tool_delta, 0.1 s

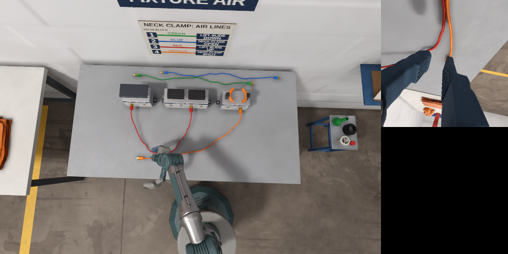R -187 1221 48, -46 88 12, -18 4 -98, 24. Base. Camera 1310, 0 99 17, 100 0 0

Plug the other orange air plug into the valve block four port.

R474524527493499487500 B500500500
